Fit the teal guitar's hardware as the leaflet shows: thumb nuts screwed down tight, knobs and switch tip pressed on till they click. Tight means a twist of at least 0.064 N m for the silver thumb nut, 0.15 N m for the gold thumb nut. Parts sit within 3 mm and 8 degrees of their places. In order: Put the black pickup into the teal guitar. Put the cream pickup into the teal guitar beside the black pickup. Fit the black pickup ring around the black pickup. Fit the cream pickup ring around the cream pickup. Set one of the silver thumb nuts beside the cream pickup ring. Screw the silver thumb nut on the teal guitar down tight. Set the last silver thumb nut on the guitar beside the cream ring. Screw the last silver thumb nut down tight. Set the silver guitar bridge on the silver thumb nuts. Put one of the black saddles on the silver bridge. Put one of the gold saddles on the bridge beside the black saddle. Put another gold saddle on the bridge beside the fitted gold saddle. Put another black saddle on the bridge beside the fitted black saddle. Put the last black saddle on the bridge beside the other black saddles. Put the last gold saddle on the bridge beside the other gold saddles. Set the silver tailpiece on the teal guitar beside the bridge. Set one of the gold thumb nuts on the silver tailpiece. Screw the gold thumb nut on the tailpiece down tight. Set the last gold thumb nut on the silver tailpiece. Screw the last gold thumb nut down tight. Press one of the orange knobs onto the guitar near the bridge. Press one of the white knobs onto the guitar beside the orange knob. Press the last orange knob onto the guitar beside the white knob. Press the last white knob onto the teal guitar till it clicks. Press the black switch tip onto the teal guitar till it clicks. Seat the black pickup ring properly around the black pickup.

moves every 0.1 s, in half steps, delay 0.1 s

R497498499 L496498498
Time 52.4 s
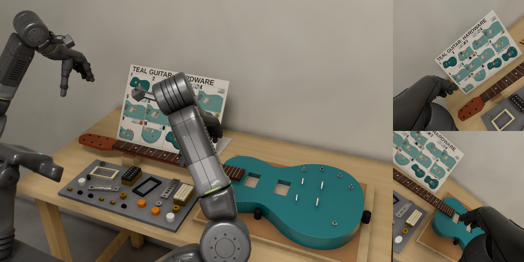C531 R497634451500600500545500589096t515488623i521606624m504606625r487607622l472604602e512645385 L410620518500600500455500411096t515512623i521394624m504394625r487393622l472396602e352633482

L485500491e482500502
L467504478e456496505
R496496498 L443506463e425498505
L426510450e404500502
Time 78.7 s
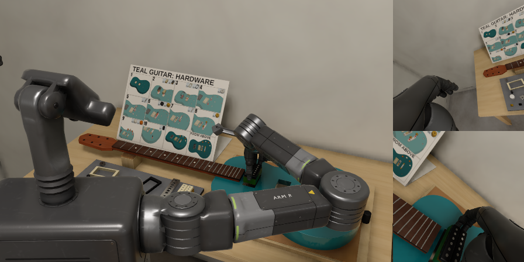C531 R541684497500600499540500592064t516508625i523586625m506586625r490542556l478541551e573639407 L369592478501600501500501400096t515512623i521394624m504394625r487393622l472396602e320600430

R494496501
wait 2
R499498498
hold
R499500498
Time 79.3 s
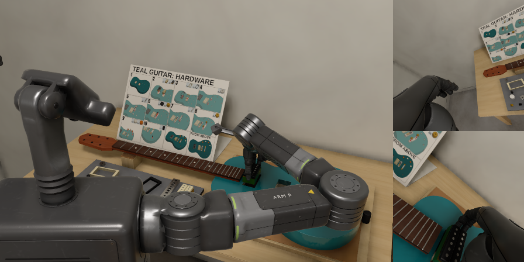C531 R540684497500600499540500592064t516508625i523586625m506586625r490542556l478541551e573639408 L369592478501600501500501400096t515512623i521394624m504394625r487393622l472396602e320600430

R501502497503500501500
R501506497
R501506497
R499508498
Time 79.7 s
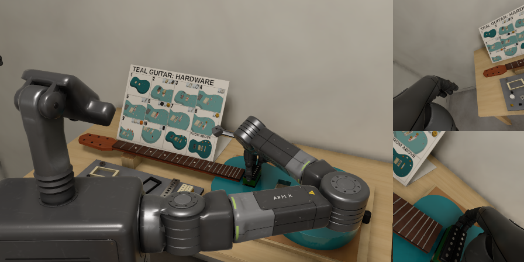C531 R540685497500600500540500592064t516508625i523586625m506586625r490542556l478541551e573639407 L369592478501600501500501400096t515512623i521394624m504394625r487393622l472396602e320600430

R499508498
R497506499
hold
hold
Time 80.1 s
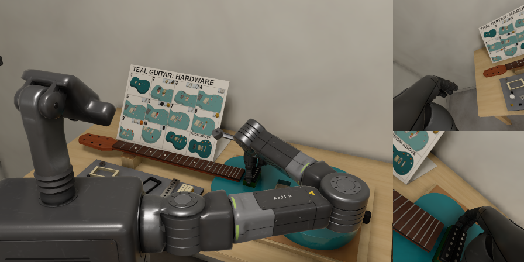C531 R541687497500600500540500592064t516508625i523586625m506586625r490542556l478541551e573639406 L369592478501600501500501400096t515512623i521394624m504394625r487393622l472396602e320600430

hold
R499502498
R499506498
R499510498
R497510499
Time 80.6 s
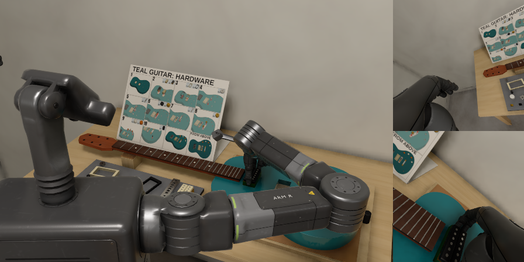C531 R540688497500600501539500592064t516508625i523586625m506586625r490542556l478541551e573639406 L369592478501600501500501400096t515512623i521394624m504394625r487393622l472396602e320600430

R498510501
R498508501t500516499i500492500m500491499
Rt500506500i500497500m500497500
R499500498t500499500i500501500m500501500
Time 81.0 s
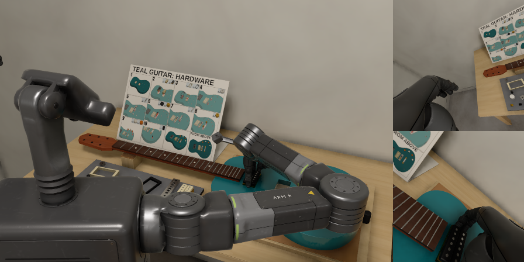C531 R540690497500600501540499592064t515507625i524586625m506586625r490542556l478541551e573640407 L369592478501600501500501400096t515512623i521394624m504394625r487393622l472396602e320600430

Rt500499500i500501500m500501500
Rt500499500i500502500m500502500
Rt500498500i500502500m500502500
Rt500494500i500506500m500506500r500499501l500499501
Rt500494500m500508500r500497503l500499504
Rt500496500m500507500r500498506l500499503
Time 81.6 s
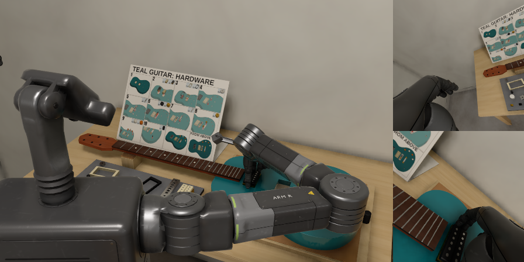C531 R540691497500600501540500592075t515502625i524592625m506591625r490542557l478541552e573640407 L369592478501600501500501400096t515512623i521394624m504394625r487393622l472396602e320600430

Rm500505500l501499506
Rr500500503l501499504
R499494498m500501500r500500502l501499504
R499490498r500500502l500500502
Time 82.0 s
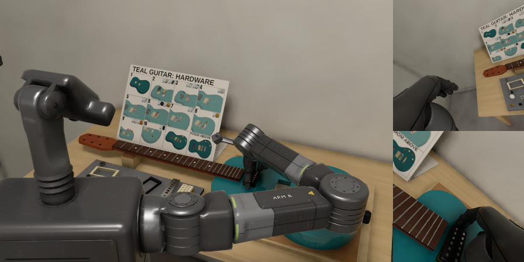C531 R540691497500600501540500592081t515499625i524594625m506597625r490540562l479539557e573640407 L369592478501600501500501400096t515512623i521394624m504394625r487393622l472396602e320600430

R500482500m500498500r500500502
R498478501m500497500r500500502l500500501
R497474499r500500502
R497474499
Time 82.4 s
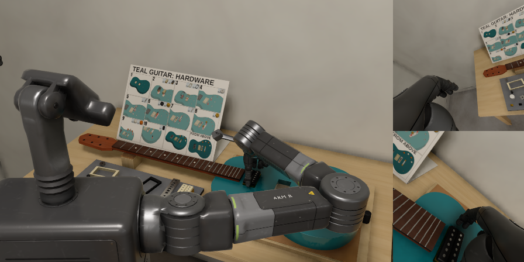C531 R541688497500600501540500592081t515499625i524594625m506596625r490540565l478539559e573639406 L369592478501600501500501400096t515512623i521394624m504394625r487393622l472396602e320600430

R499480498
hold
hold
hold
R488486499500496500500
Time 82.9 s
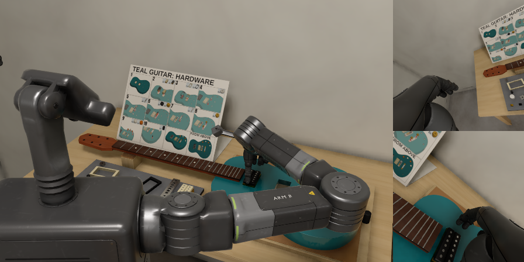C531 R540684497500600501540500592080t515499625i524594625m506595625r490540566l479539560e573639406 L369592478501600501500501400096t515512623i521394624m504394625r487393622l472396602e320600430

R476474496500490500500t500502500i500496500m500497500
R464474495500480500500t500507500i500491500m500491500
R457484494500468500500t500511500i500487500m500488500
R454492493500462500500t500510500i500494500m500489500
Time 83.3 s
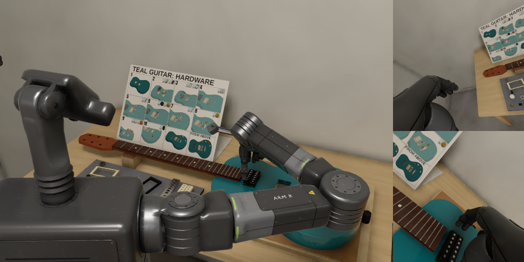C531 R535681496500600500530500595070t515503625i524588625m506589625r490540566l479539560e573639407 L369592478501600501500501400096t515512623i521394624m504394625r487393622l472396602e320600430

R454496493500462500500t500503500i500495500m500495500
R454498493500462500500t500502500m500498500
R453498494500460500500t499503500m500499500
R454498493500460500500e499494507
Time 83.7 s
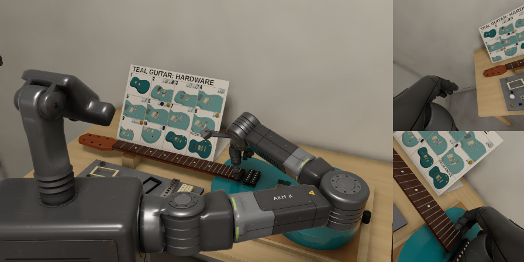C531 R526680495500600500503500600056t516510625i524581625m506581625r490540566l479539560e573639407 L369592478501600501500501400096t515512623i521394624m504394625r487393622l472396602e320600430

R454498493500462500500t500501500i500498500m500498500e499492507
R456496492500462500500t501507499i500495500m500495499r500501498l500500498
R454498493500462500500t500501500i500501500m501500500r499500500l501500500
R454500493501462502500i500502500m500502500r500500501
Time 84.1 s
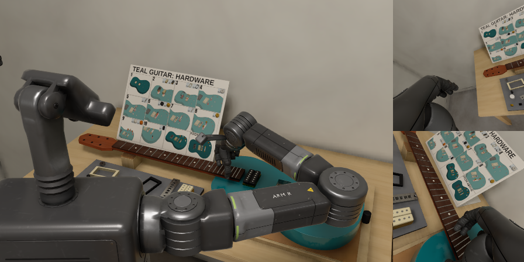C531 R518680494500600500479500598050t515513625i524579625m506579625r490540566l479539559e573638409 L369592478501600501500501400096t515512623i521394624m504394625r487393622l472396602e320600430

R455498495501462502500r500500501l500500501
R457498494500462500500t500499500
R454498493500460500500
R452498492498460501500
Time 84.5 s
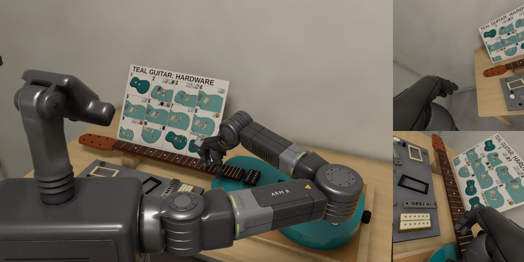C531 R509680493500600501454500589052t515514625i524580625m506580625r490540566l479539560e572638412 L369592478501600501500501400096t515512623i521394624m504394625r487393622l472396602e320600430

R454498493498462501500
R454500493500462500500
R454500493500460500500
R454504493500460500500
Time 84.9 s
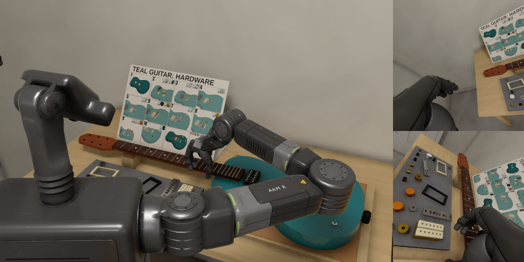C531 R499681492500600500429500570052t515514625i524580625m506581625r490540566l479539560e570639418 L369592478501600501500501400096t515512623i521394624m504394625r487393622l472396602e320600430

R457508494500462500500
R461516493500462500500
R466524494500464500500e485504532
R473538495500476500500
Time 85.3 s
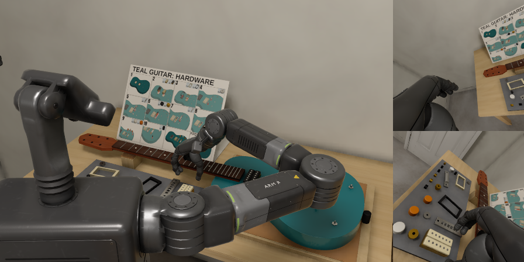C531 R490683490500600500412500548052t515514625i524580625m506581625r490540566l479539560e567640425 L369592478501600501500501400096t515512623i521394624m504394625r487393622l472396602e320600430

R480546496500488500500
R489546496
R497536499
R502520499
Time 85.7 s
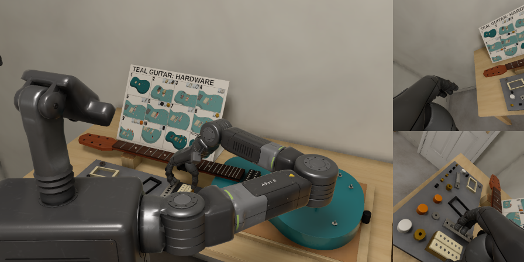C531 R487692490501600500408501540052t515514625i524580625m506581625r490540566l479539560e565642429 L369592478501600501500501400096t515512623i521394624m504394625r487393622l472396602e320600431

hold
hold
hold
R497500499
R496504497501498502500
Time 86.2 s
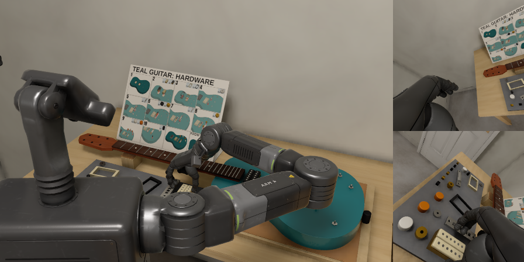C531 R487694490500600500409500541052t515514625i524580625m506581625r490540566l479539560e565643429 L369592478501600501500501400096t515512623i521394624m504394625r487393622l472396602e320600431

R496512497
R499518498
R501518497
R501514497
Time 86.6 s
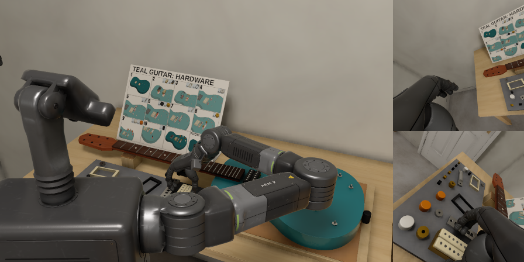C531 R486697490500600500408500540052t515514625i524580625m506581625r490540566l479539560e565644429 L369592478501600501500501400096t515512623i521394624m504394625r487393622l472396602e320600431

hold
R500502500
hold
Rt500506500i500494500m500495500
Rt500511500i500489500m500489500
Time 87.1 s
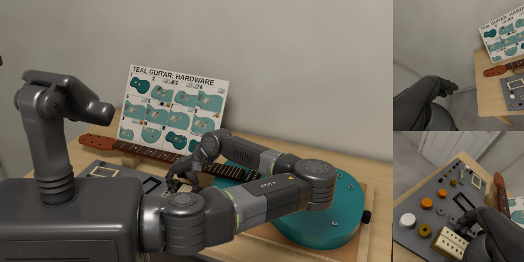C531 R487699490500600500408500540052t515514625i524580625m506581625r490540566l479539560e565645429 L369592478501600501500501400096t515512623i521394624m504394625r487393622l472396602e320600431

Rt500512500i500488500m500488500
Rt500503499i500499500m500499500
Rt501508498i499498499m500499499r500500498l500500498
R499498498t501517495i499494498m500495497r500500497l501500497
Rt502520495i499490498m500491497r500500497
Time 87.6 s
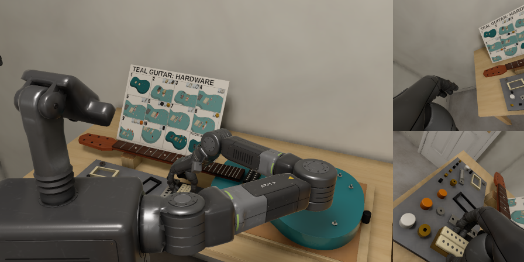C531 R487699490500600500408500540035t515522624i524572625m506573625r490540565l478539559e565645429 L369592478501600501500501400096t515512623i521394624m504394625r487393622l472396602e320600431

Rt501517496r500500497l501501497
Rt501518496i499488498m500490498r500500497
Rr500500497l500500498
R499494498t502519495r500500497l500500498
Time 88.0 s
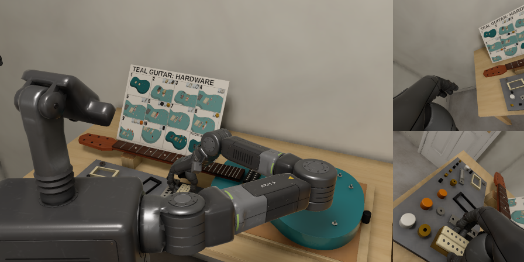C531 R486699490500600500408500540032t515524624i523571625m506571625r490540561l479540555e565645429 L369592478501600501500501400096t515512623i521394624m504394625r487393622l472396602e320600431

R499490498
R499484498i499490498r500501497l500501498
R502480499
R502476499
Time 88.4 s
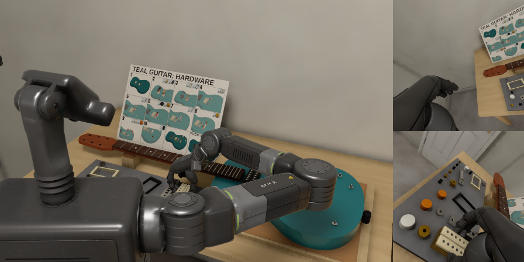C531 R486697490500600500408500540032t515524624i524571625m507571625r490540558l479540553e565645429 L369592478501600501500501400096t515512623i521394624m504394625r487393622l472396602e320600431

R499472498i499490497m499491497r499501499l500501498
R498476496
R499486498
Rr500502499
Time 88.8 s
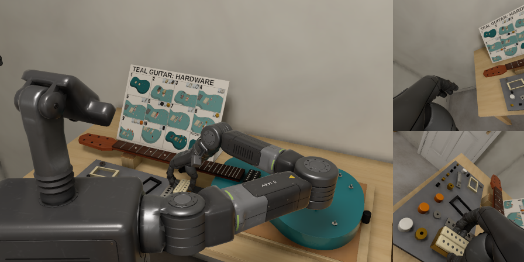C531 R486693490500600500408500540032t515524624i524571625m506571625r490542557l478541551e565644429 L369592478501600501500501400096t515512623i521394624m504394625r487393622l472396602e320600431

hold
hold
R499474498
R504448498
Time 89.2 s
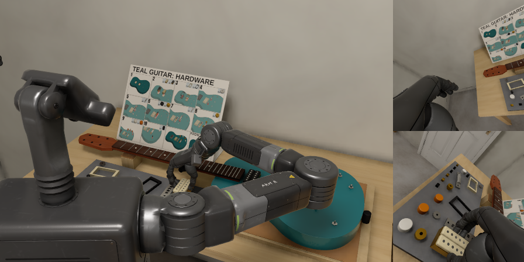C531 R487693490500600500408500540032t515524624i524571625m506571625r490543556l478542551e565644429 L369592478501600501500501400096t515512623i521394624m504394625r487393622l472396602e320600431

R514424497
R534420497e511470481
R565434497
R593458495500502500500
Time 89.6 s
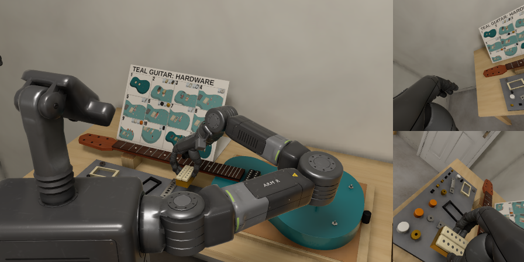C531 R491678490500600500408499540032t515524624i524571625m506571625r490543556l478542551e566640427 L369592478501600501500501400096t515512623i521394624m504394625r487393622l472396602e320600431

R608482494
R613494494
R615498495
R614498496499500498500
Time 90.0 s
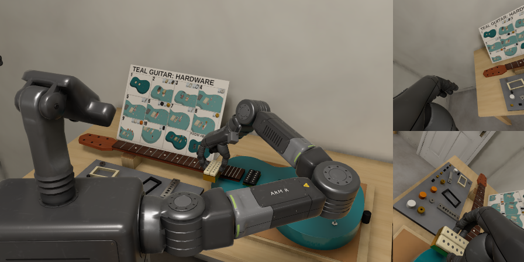C531 R513675489499600500409499541032t515524624i524571625m506571625r490543556l478542551e571638415 L369592478501600501500501400096t515512623i521394624m504394625r487393622l472396602e320600431

R611496495
R611496495
R614498496
R611498495
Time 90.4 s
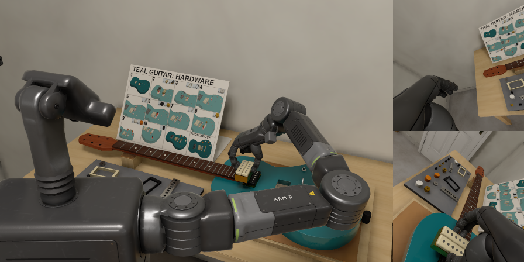C531 R536675488499600500409499541032t515524624i524571625m506571625r490543556l478542551e573638407 L369592478501600501500501400096t515512623i521394624m504394625r487393622l472396602e320600431

R603500496
R591506495501502497500
R572518496
R554528496
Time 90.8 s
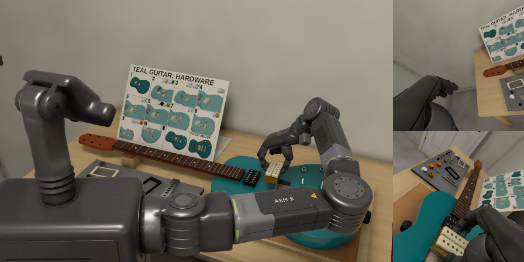C531 R557676487500600501409500541032t515524624i524571625m506571625r490543556l478542551e573638405 L370592478501600501500501400096t515512623i521394624m504394625r487393622l472396602e320600431

R528534498
R509530500
R498518501
hold
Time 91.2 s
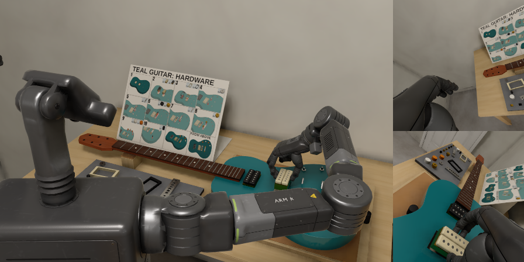C531 R563683487500600500409500541032t515524624i524571625m506571625r490543556l478542551e573639405 L370592478501600501500501400096t515512623i521394624m504394625r487393622l472396602e320600431

hold
hold
R497500499
R496504497
R496506497
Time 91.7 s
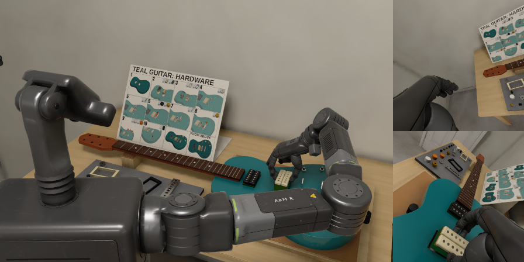C531 R562684487500600501409500541032t515524624i524571625m506571625r490543556l478542551e573639405 L370592478501600501500501400096t515512623i521394624m504394625r487393622l472396602e320600431

R497506499
R497506499
R497506499
R497504499
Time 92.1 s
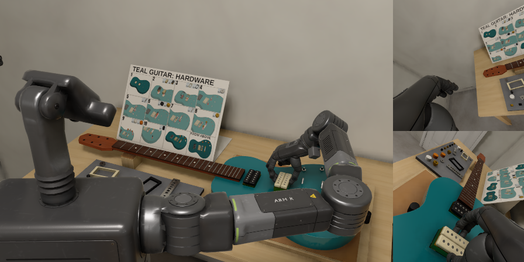C531 R562686487500600500409500541032t515524624i524571625m506571625r490543556l478542551e573640405 L370592478501600501500501400096t515512623i521394624m504394625r487393622l472396602e320600431

hold
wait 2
R497500499
R497504499
R497508499
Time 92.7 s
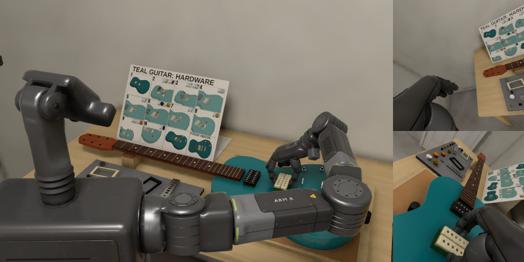C531 R562687487500600501409500541032t515524624i524571625m506571625r490543556l478542551e573640405 L370592478501600501500501400096t515512623i521394624m504394625r487393622l472396602e320600431

R497510499
R497510499
R497506499t501515497i499493499m500493498
R499502498t500505499i500497499m500498499
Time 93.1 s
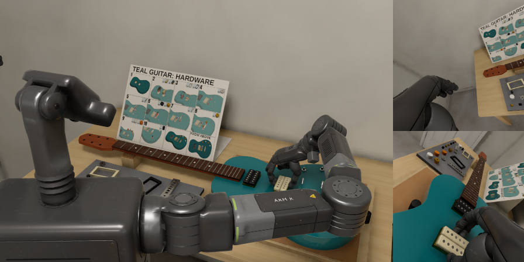C531 R562689487500600500409500541032t515524624i524571625m506571625r490543556l478542551e573640405 L370592478501600501500501400096t515512623i521394624m504394625r487393622l472396602e320600431

Rt500499500i500501500m500501500
Rt500499500i500501500
Rt500498500i500502500m500502500
Rt500498500i500502500m500502500
Rt500494500i500506500m500506500r500499501l500499501
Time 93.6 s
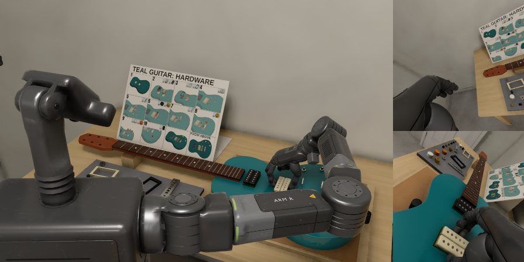C531 R562690487500600501409500541037t515521624i524573625m506573625r490543556l478542551e573640405 L369592478501600501500501400096t515512623i521394624m504394625r487393622l472396602e320600431

Rt500494500m500506500r500499502
Rt500495500i500504500r500498506l500499504
Ri500502500r500499504l501499504
R497496499r500499507l501499506
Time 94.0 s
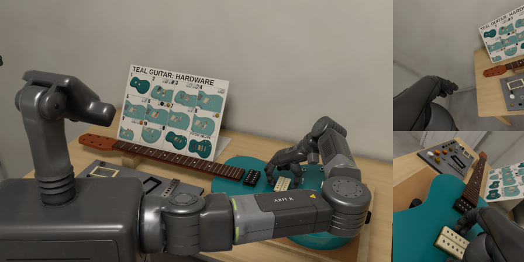C531 R562690487500600501409500541049t515515624i524578625m506579625r490541560l478540553e573640405 L369592478501600501500501400096t515512623i521394624m504394625r487393622l472396602e320600431

R497492499r500499505
R497488499l500499504
R497484499l500500502
R497478499r500500501
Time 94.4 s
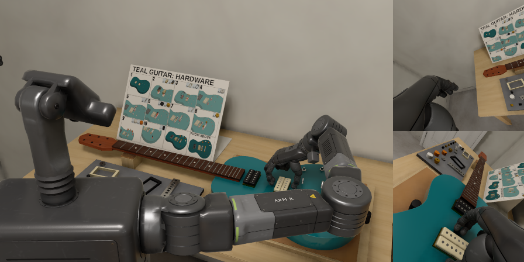C531 R562689487500600501409500541050t515515624i524579625m506579625r490540565l478539559e573640405 L370592478501600501500501400096t515512623i521394624m504394625r487393622l472396602e320600431

R498470501e501492502
R500464500e501488502
R499456498
R497454499
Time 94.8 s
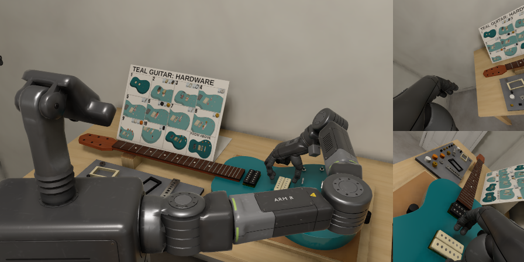C531 R562683487500600501409500541050t515514624i524579625m506579625r490540566l478539559e573639405 L370592478501600501500501400096t515512623i521394624m504394625r487393622l472396602e320600431

R497468499
hold
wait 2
Rt500499500i499502500m500499500
Rt500493501i498508502m499490497
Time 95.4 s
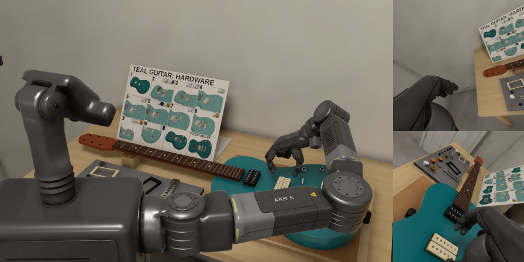C531 R562678487500600501409500541050t515514624i524579625m506579625r490540566l478539559e573638405 L370592478501600501500501400096t515512623i521394624m504394625r487393622l472396602e320600431

Rt500484501i495517501m499472479
Rt500478499i494522499m500467460
Rt501481498i494517497m500479461
Rm501492475
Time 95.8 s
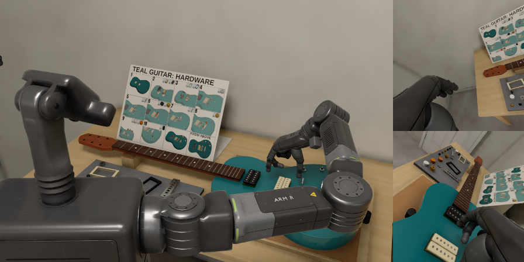C531 R562678487500600501409500541057t515503625i520592627m505558612r490540566l478539559e573638405 L369592478501600501500501400096t515512623i521394624m504394625r487393622l472396602e320600430

Rm501499489
Rm501499493
hold
R487496500
